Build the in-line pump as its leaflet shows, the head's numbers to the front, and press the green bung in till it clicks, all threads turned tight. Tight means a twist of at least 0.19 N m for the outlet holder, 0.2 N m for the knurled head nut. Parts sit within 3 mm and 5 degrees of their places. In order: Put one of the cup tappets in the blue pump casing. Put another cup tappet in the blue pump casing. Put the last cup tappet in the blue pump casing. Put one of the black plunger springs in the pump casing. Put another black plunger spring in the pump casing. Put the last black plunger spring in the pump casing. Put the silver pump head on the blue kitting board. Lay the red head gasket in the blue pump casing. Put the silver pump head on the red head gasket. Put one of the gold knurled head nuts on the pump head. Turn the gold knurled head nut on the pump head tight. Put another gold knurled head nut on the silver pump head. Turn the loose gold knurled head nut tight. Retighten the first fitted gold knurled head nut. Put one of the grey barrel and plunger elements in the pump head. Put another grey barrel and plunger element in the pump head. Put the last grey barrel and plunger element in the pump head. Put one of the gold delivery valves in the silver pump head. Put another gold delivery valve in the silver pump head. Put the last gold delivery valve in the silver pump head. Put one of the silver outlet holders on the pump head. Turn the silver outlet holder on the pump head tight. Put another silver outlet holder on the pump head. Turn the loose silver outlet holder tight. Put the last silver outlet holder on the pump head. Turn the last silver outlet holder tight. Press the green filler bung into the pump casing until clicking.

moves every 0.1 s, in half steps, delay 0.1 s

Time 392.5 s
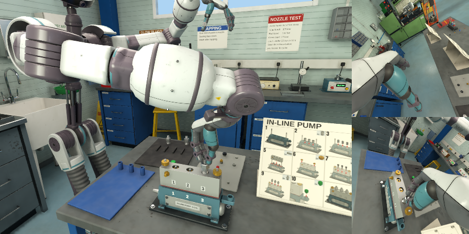C519 R519582396502600501443500582005t522546652i533571654m509572654e431503379 L553478548499600501401499511119t521514652i530370654m506370654e491486640

R498520499498506504500e508504506
R497516496496558503500t499499501i500501500e465506471
R498516495497592501500t500501500i500499500m500502501e431508445
R499514493499604502500t500506498i500497499m500500501e408504434
R499514493500606500500t501510497i499495499m500499501e397498433
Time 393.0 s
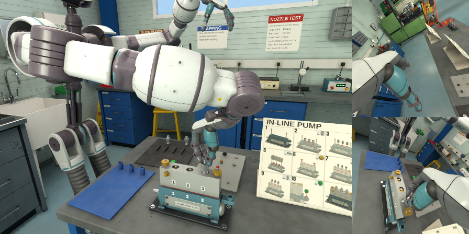C519 R519583397500600500459500591007t521543653i534572654m509569652e428504377 L553478548499600500401499511119t521514652i530370654m506370654e491486640

R498514495501606498500e391490436
R498514495501604498500t500509497m500499501e396484445
R500514496501596498500t500507498e410478457
R499514497501588498500m500500501e427470468
R501514498501576498500t500506499i500498499e445464479
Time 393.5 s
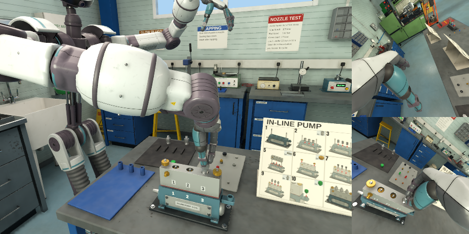C519 R519583397499600499550501587003t522546652i533570654m509568651e403499362 L553478548499600500401499511119t521514652i530370654m506370654e491487640

R501514498502562496500t500505499m500502502e463460488
R501514498501556498500t500504499i500499500e481452497
R501516498500554500500t500502499i500501500m500503502e496442503
R503516499500548500500t500501499e504438509
R501514498500544500500t500501500m500504503e512450511
